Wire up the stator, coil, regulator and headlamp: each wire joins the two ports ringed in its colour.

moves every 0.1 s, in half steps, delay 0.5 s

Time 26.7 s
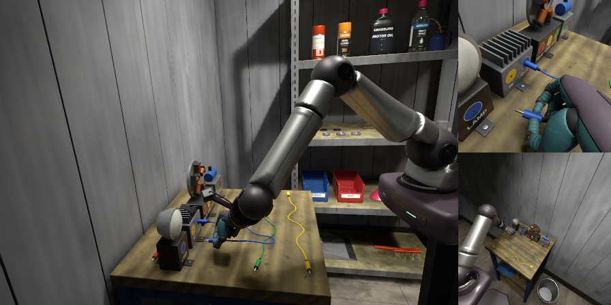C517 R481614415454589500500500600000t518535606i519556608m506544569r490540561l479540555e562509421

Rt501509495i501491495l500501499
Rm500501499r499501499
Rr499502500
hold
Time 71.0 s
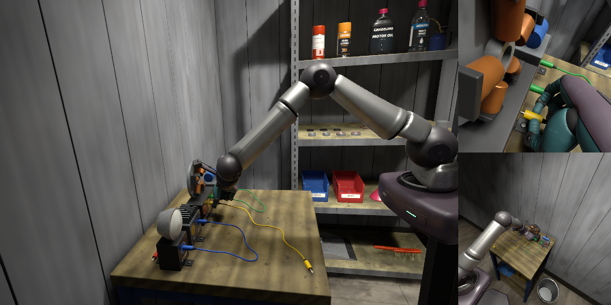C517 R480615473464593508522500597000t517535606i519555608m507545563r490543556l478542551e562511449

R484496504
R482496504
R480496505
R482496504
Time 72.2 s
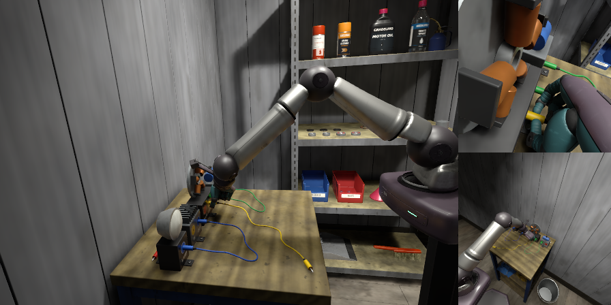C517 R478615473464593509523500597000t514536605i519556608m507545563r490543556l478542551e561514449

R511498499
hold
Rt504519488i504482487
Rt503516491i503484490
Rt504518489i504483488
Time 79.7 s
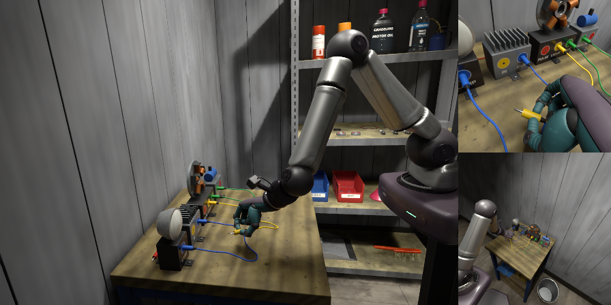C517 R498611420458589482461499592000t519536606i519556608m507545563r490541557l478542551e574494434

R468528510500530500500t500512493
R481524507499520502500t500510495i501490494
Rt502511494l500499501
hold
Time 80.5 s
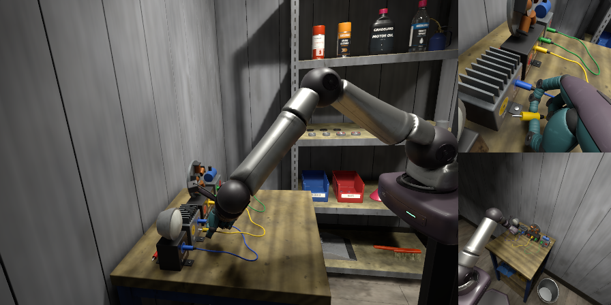C517 R477615429456589510521500598000t516535607i524555608m507545562r490543555l478543550e557515428

hold
hold
R499498502499502496500
R499496502497506489500t503511494m500500501
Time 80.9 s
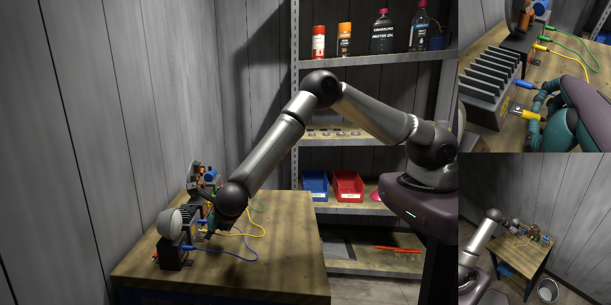C517 R477616429456589510523500597000t517535607i521556608m507545562r490543555l478542551e557516428

R498496501495510482500
R498494501492514475500
R495494503491514473500
R495494503491514473500
R495496505492512475500
R497496503495510482500
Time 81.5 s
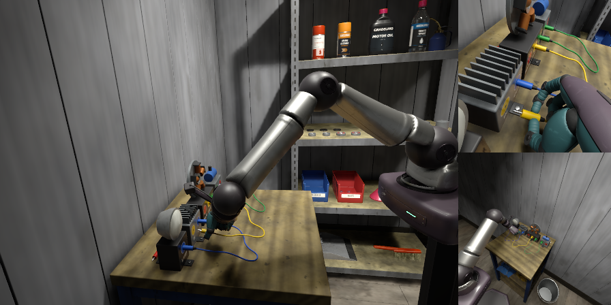C517 R477616429459591510525500597000t518535607i521556608m507545562r490543555l478542551e556517428

R499498502495508488500
hold
Rt503511494
R501498502500500500500
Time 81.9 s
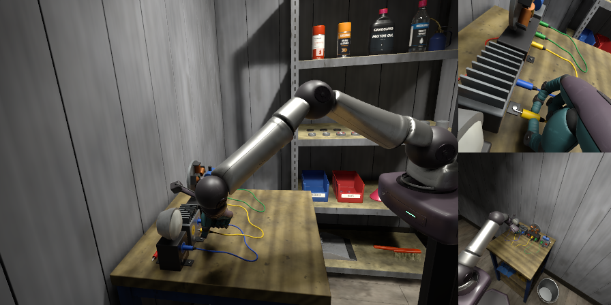C517 R476615429474596509532500595000t518535607i521556608m507545563r490543555l478542551e554522429

hold
hold
R498498499
R496500499
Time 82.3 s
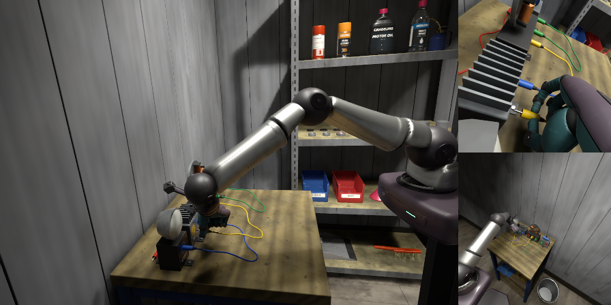C517 R476615429481598507536500593000t518535607i521556608m507545563r490543555l478542551e552526429

R492500498
R489500501
R489498503
R491498504
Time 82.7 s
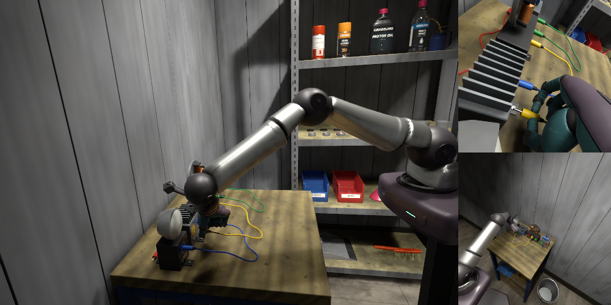C517 R476615429481598507536500593000t519535606i521556608m507545563r490543555l478542551e552527429

hold
Rt503513493i500489493
Rt503515492i500487492
Rt504517490i502486491
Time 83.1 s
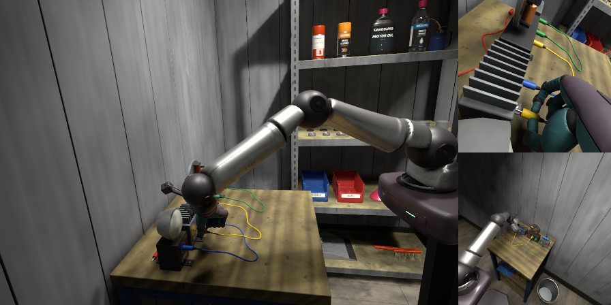C517 R474615429481598507536500593000t519535606i521556608m507545563r490543555l478542551e551528429

Rt504519489i503485490
Rt504521487i504483488
R502498507t504522486i504481487
R501496513
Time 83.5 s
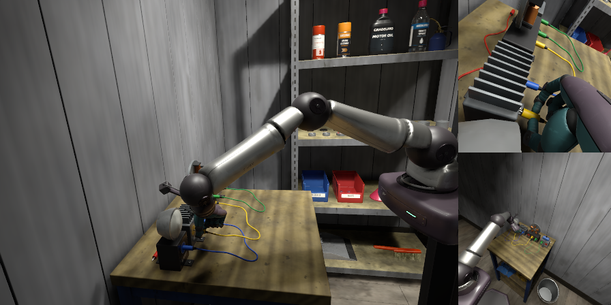C517 R473615429481598507536500593000t519535606i519556608m507545563r490543555l478542551e551529428

R498496514
R493496517t504522485i504481486
R490498514
R490498514
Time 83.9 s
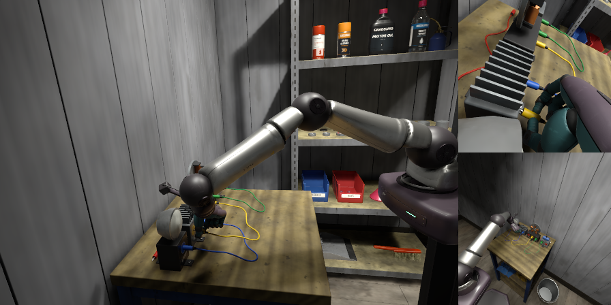C517 R473615428481598507536500593000t519535606i519556608m507545563r490543555l478542551e551529428

R491498512
hold
R493496511
hold
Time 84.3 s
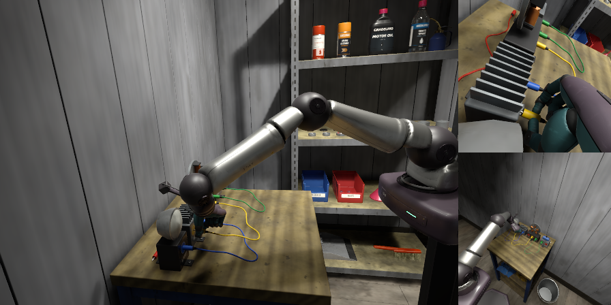C517 R473615429481598507535500593000t518535606i519556608m507545563r490543555l478542551e551529428

R491496510
R489496509
R485496510
R483496510
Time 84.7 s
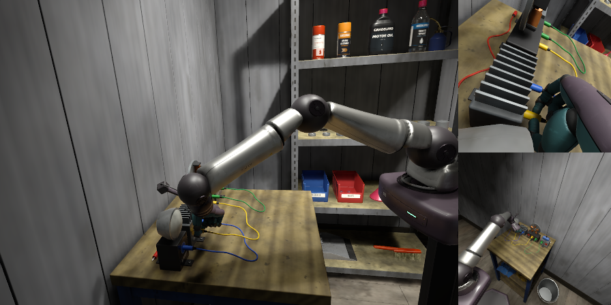C517 R472615430481598507536500593000t517535606i519556608m507545563r490543555l478542551e550530428

R485498510
R483496510
Rt505521486i505480485
hold
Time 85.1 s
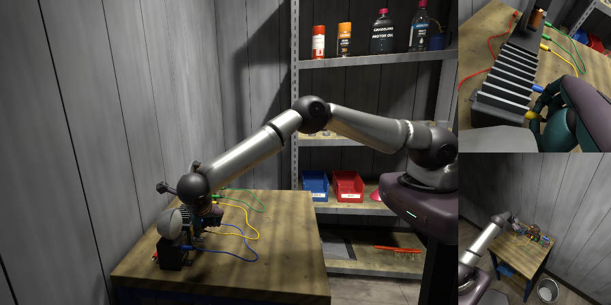C517 R471615430481598507536500593000t516536606i519556608m507545563r490543555l478542551e550531428

hold
hold
hold
R487496509
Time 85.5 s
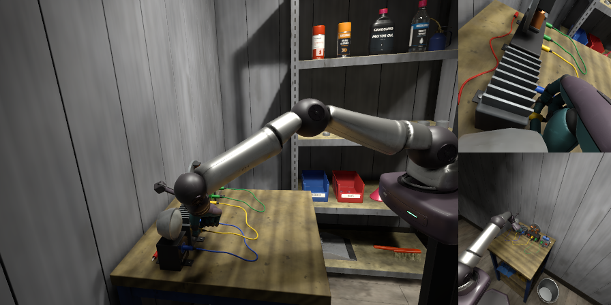C517 R470615430482598507536500593000t515536606i519556608m507545563r490543555l478542551e549533427

R483496510
R481496509
R481496509
hold
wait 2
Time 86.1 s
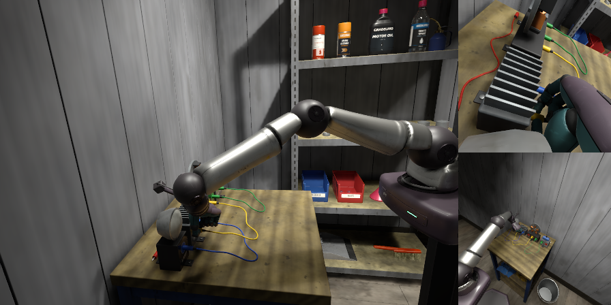C517 R470615430481598507536500593000t513537605i518556608m507545563r490543555l478542551e549534427

R483496510
R481496509
R479496509
R477496508
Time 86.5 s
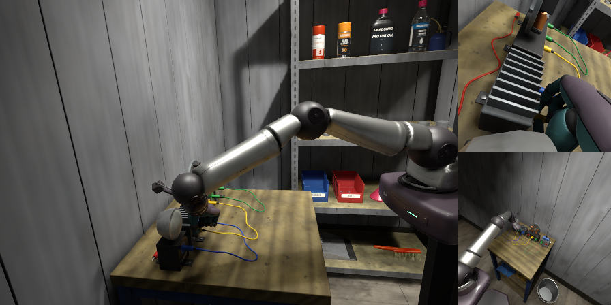C517 R469615430482598507536500593000t511537605i518556608m507545563r490543555l478542551e549535427

R479496509
hold
hold
R496496505t508515492i504484490
R508498500t503505498i501494497
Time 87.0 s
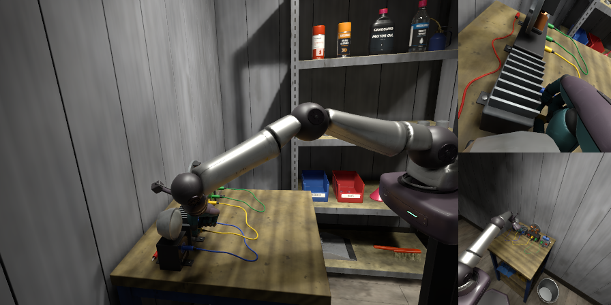C517 R468615430482598507537500593000t510538605i518556608m507545563r490543555l478542551e549536426

R510498501t500499500i500501500
R513500499t500497500i500503500
R523500498t500495500i500504499
R535500495t500499500i500500499
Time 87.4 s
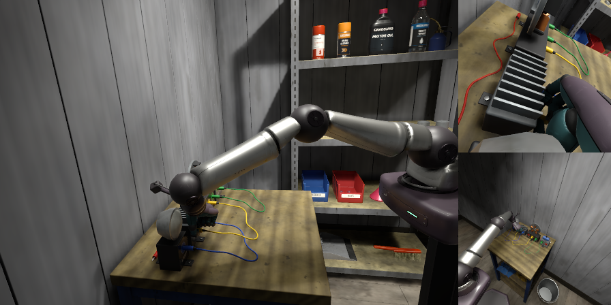C517 R468615430482598507537500593000t510538605i518556608m507545563r490543555l478542551e548537426

R539498494t500499500i500501500
R535496495t507503501i500495500m500499511r500497511l501497509
R526498497t507503501
Rt506503501i501495500
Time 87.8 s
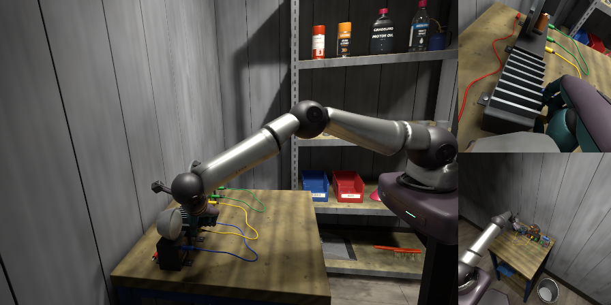C517 R468615430481598508536500593002t510535605i518559609m507545563r490543555l478542551e549534427

Rt502503501i501495500
R499498502i501495499
R498498501t501498500i500499499
R495498503t501507495i501491494m500500499r500501498l501501499
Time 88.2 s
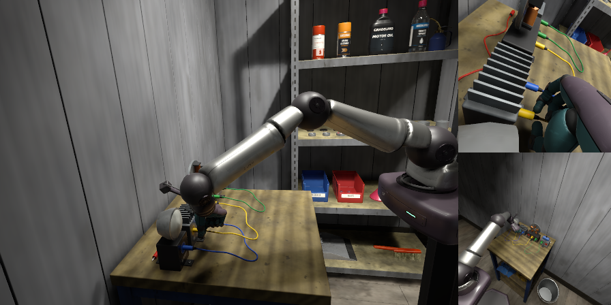C517 R474615429481598507536500593001t514534606i518558608m507543569r490540561l478539555e551529429

R493496502t502516490i503484489m500500497r500500497l501500497
R491496502t503522486i505479485l501500497
R491496504t504521486m500500497r500500497l501500497
R489496503m500500497r500500497l501501497
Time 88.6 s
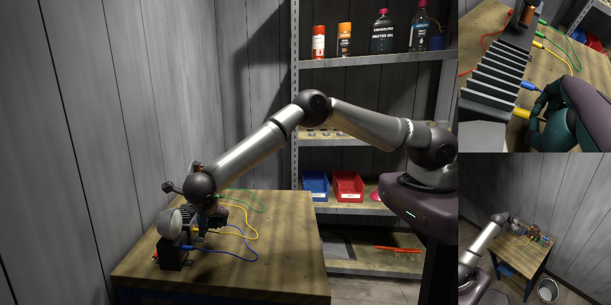C517 R475615429481598507536500593000t517537607i519554609m507544574r490540566l478539560e551527429

R486496505m500500497r500500497
R484496504t505520486m500500497r500500497l500500498
R482494505m500500497r500501497l500500498
R480494505
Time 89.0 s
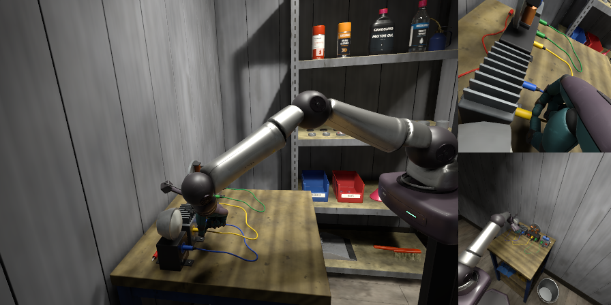C517 R475615429481598507536500593000t516538606i519552607m507544571r490540563l479539557e551528429

Rt506520486i505479485m500500497r500501498l500501498
hold
hold
R478496506t506520485i505478484m500501498r500501499l500501499
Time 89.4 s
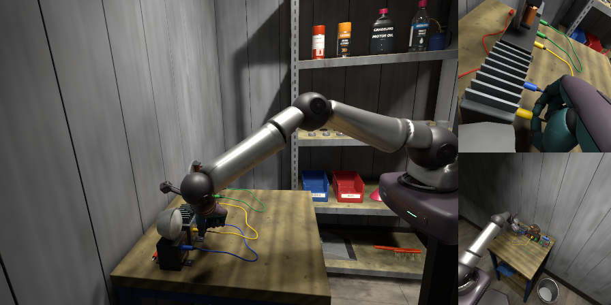C517 R474615429482598507536500593000t515539606i519553607m507544567r490540560l479540554e551529429

hold
R475496508
R473496507r499501499
hold
hold
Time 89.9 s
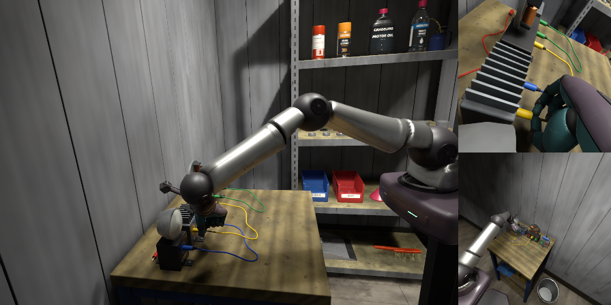C517 R474615429482598507537500593000t515539606i519553608m507545563r490541557l478541552e550530429

hold
R471496509
R469496508
R466496509
R464496509
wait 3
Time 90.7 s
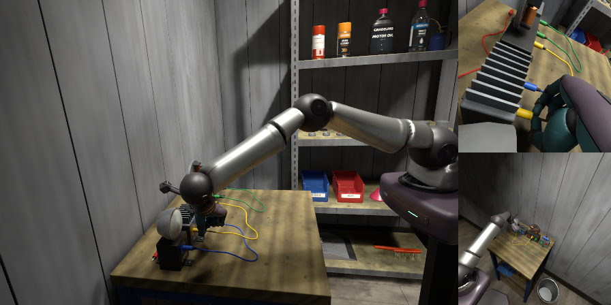C517 R474615429482598507537500593000t515539606i519553608m507545562r490542556l478541551e550531428

R479496507i505478484r500501500
R493496504t505514490i504484489m500499503r500500502l500500501
R499496502t504502498i501498496m500498507r500499504l500499503
R504496501t503493500i499508499m499500508r500499506l500499505
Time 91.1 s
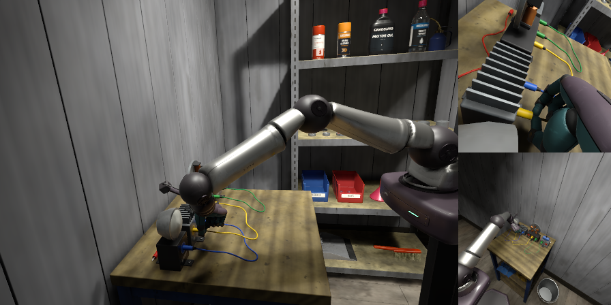C517 R474615429482598507537500593000t515540606i519554608m507545562r490542556l478541551e550531428

R501496502t503492501i499509500m499500505r500499504l501499504
R497496503t503491501i499508501
R476498506t503492502i499503501m500500502r500500502l500500502
R460502510t501503500i500496500m500500504r500499504l501499503
R462502510t499505500
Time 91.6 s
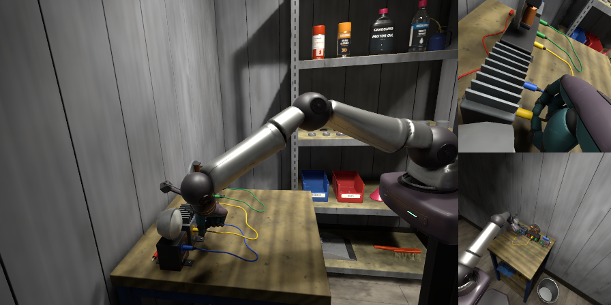C517 R474615429481598507537500593000t515539606i519554608m507544565r490542558l478541552e550529429

R475500508i500495500l501499502
Rt499503500i500500501
Rt501501498i501496498
Rt503510494i503488493m500500497r500500498l500501498
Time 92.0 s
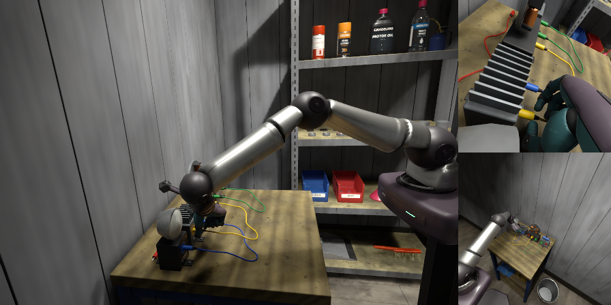C517 R473614429481598507536500593008t518530607i518563608m506544571r490541562l478540557e550529429

Rt504517488i504481487r500500497l501500497
R503498503t504518488i503482487m500500497l501500497
R506496502t504520488i503481487m500500497r500500497l501500497
Rm500500497r500500497
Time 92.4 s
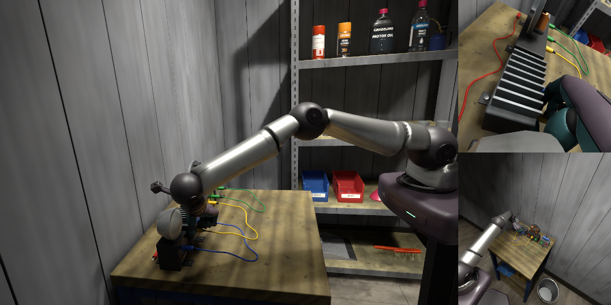C517 R468615430481598507536500593002t516535607i518560609m506544574r490540566l479539559e549535427

Rm500500497l500500498
Rm500500497r500500497l500500498
hold
Rm500500497r500501497l500501498
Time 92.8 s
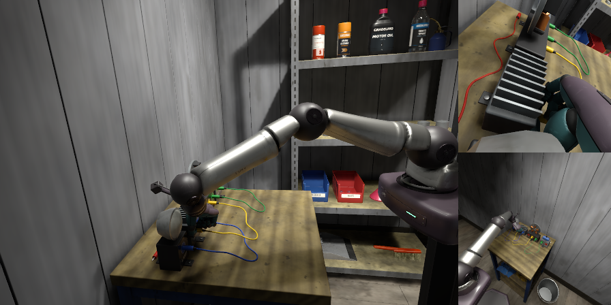C517 R468615430481598507536500593000t517536605i519557607m506544571r490540563l479539557e549535427

hold
R503498503t502511494i502490494m500500499r500500499
R501498502t500500499i500499500m500500502r500499501l500499501
Rt500498500i500502500m500500502
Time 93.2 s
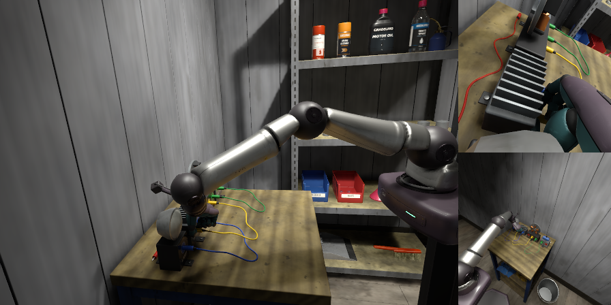C517 R468615430481598507536500593000t517536606i519557607m506544567r490540560l479539554e549535427

R499496502t500496500i499504500r500500501
R504490501t500494500i499507499m500500502r500500502l501500502
R510480501t501493501i499507500m500500505
R519466497501496502500t502494501i500504500m500500506r500500502
R527452493503490505500m500500505r500500502l500500502
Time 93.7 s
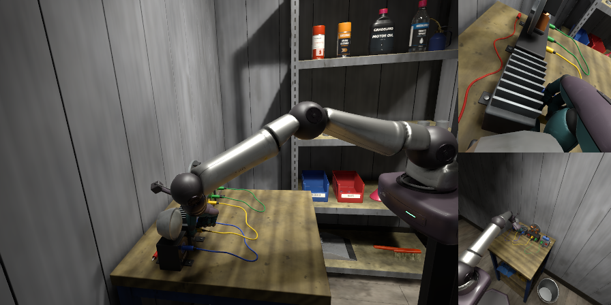C517 R468615430481598507536500593000t517536606i518557608m506544565r490540558l478540552e549535427

R532442488503480511500t501501500i500499500m500500503r500500502e536408512
R533436486504466518500r500500502l500500502
R529438485502454523500t500503499i500498499r500500504l500500503
R525444486503446528500t500501500i499500500m500500501r500501503l500500502
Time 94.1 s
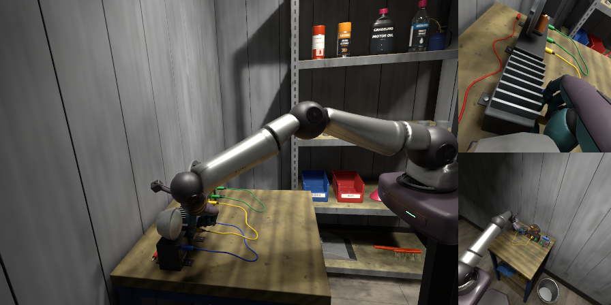C517 R468614430481598507536500593009t516530606i518564607m506544569r490540560l479539555e549534427

R519450484500440531500i500501500r500500502l500500502
R517454484497438532500
R517454484493436533500
R516454486491436533500
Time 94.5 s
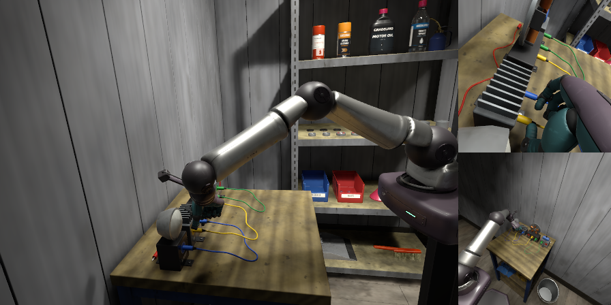C517 R472605428475597507527500596011t518528607i518565608m506543574r490540563l479539557e554520430

R514454485487436532500
R514454485486436529500
R512456487484436527500t500499500
R508458488482436522500
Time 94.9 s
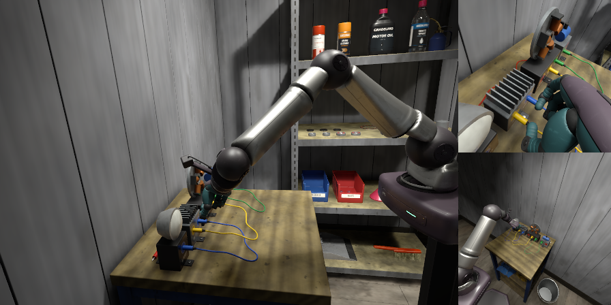C517 R474596425458591497494501600010t518529607i518565608m506543574r490540566l478539559e566502434

R498464491484436514500
R485470494488434507500
R469476498496434499500i500501500
R456480502504432493500
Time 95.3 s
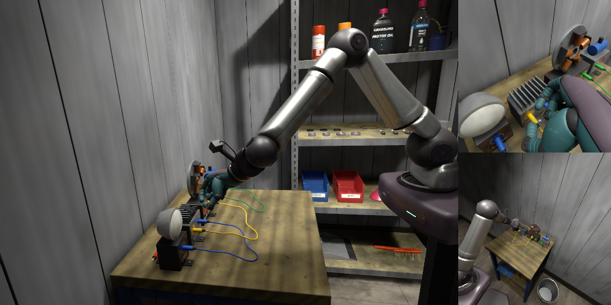C517 R476588422447581474458502591011t518529607i518566608m506543574r490540566l478539559e578491440

R445482504511430491500t500499500
R442484501515430490500
R442486501517430490500
R442488501519430493500
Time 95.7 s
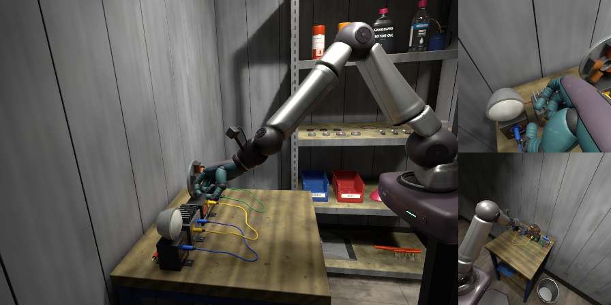C517 R476582419454572448428504569011t518528607i518566608m506543574r490540566l478539559e585488449

R444488499521430493500t499499500i499501500
R444488499522428496500
R449488498519432497500
R453490498516440500500t500499500i500501500
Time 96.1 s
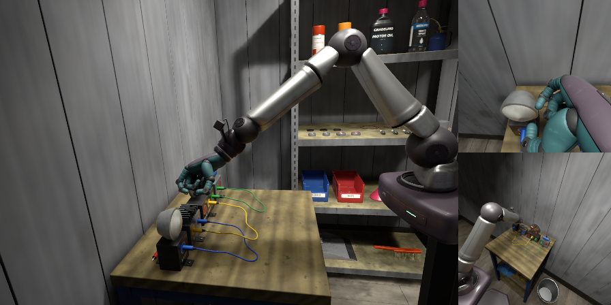C517 R468579419481576438407505536013t518527607i518566608m506543574r490540566l478539559e579492448

R463490500514452502500
R473492499510464503500
R485494500508476502500
hold
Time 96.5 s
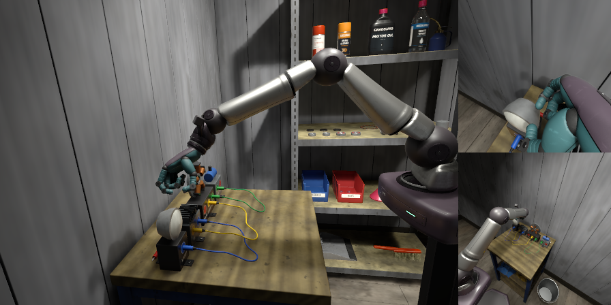C517 R459578419508584446400508497014t517527607i517567608m506543574r490540566l478539559e566505448

hold
hold
hold
hold
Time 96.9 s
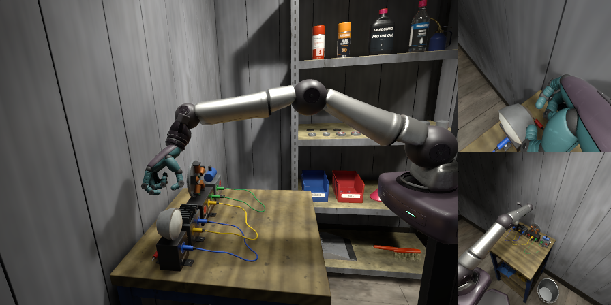C517 R453577419523588459406510467015t517526607i517568608m506543574r490540566l478539559e554524445

hold
hold
R504496499
hold
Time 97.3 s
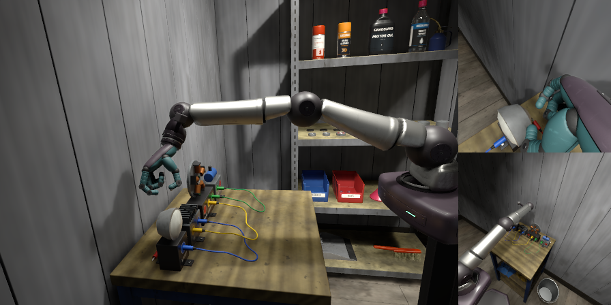C517 R452577419525589462408510462015t517526607i517568608m506543574r490540566l478539559e552530444

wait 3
B508499500
B520497500
B532495500
B535495500
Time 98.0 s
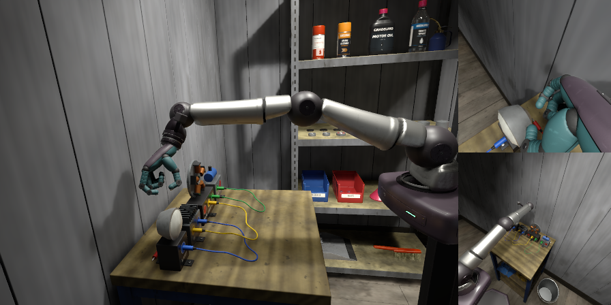C517 R452576419525589462408510462015t517526607i517568608m506543574r490540566l478539559e552530444

B528496500
hold
hold
R513492499
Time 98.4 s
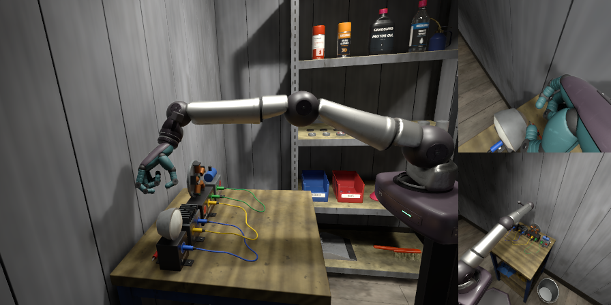C517 R447576419525589462408510462015t517526607i517568608m506543574r490540566l478539559e548530444

hold
hold
hold
hold
